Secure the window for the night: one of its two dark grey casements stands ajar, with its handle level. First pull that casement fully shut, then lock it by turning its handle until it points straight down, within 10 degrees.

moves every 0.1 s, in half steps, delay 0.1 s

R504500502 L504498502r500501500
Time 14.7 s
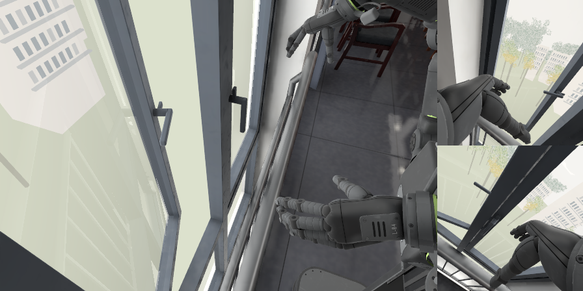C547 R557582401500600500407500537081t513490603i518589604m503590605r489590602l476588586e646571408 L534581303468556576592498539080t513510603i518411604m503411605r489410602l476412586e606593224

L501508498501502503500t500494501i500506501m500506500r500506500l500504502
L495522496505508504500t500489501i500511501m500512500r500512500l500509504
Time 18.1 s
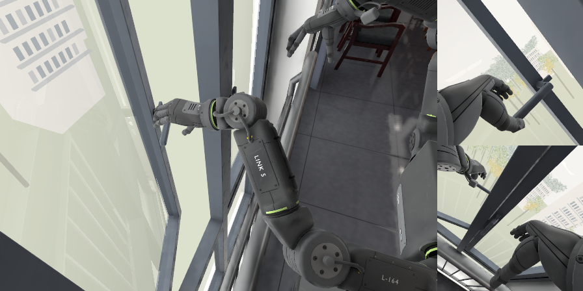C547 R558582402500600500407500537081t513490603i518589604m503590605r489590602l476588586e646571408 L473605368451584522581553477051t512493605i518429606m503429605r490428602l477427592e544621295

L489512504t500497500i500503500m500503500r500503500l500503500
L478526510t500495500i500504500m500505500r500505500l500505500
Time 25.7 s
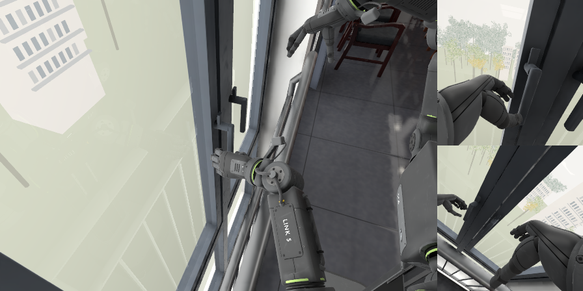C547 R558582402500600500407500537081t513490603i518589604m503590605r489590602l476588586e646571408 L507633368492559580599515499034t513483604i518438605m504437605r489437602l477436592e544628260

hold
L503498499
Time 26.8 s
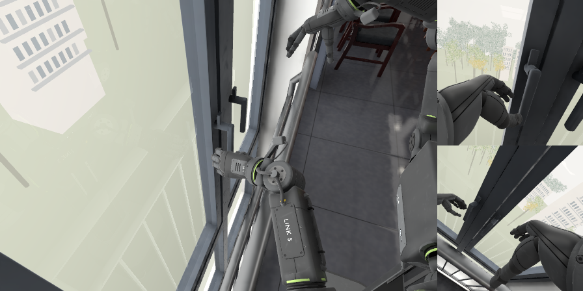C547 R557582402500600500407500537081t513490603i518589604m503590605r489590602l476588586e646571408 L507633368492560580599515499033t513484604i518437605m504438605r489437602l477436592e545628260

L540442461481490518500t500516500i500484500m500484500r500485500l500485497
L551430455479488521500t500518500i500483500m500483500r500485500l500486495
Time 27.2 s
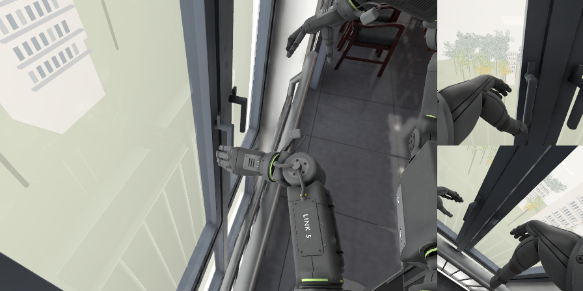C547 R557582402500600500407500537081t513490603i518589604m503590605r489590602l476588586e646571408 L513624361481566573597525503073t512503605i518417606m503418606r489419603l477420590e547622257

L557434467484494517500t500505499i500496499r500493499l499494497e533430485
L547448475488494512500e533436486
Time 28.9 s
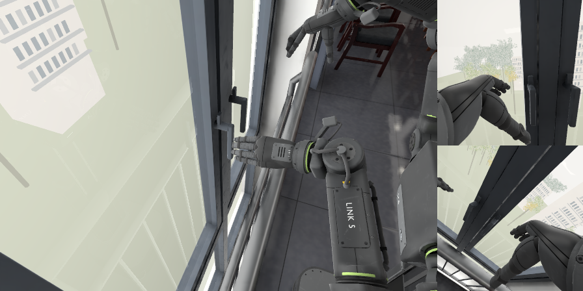C547 R557582402500600500407500537081t513490603i518589604m503590605r489590602l476588586e646571408 L522612355471570565594535504080t512511603i518411604m503411605r489410602l476413586e553609254

hold
hold
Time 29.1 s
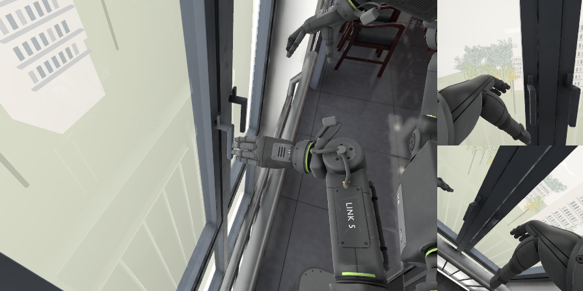C547 R557582402500600500407500537081t513490603i518589604m503590605r489590602l476588586e646571408 L522612355471570565594535504080t512511603i518411604m503411605r489410602l476413586e553609254

done
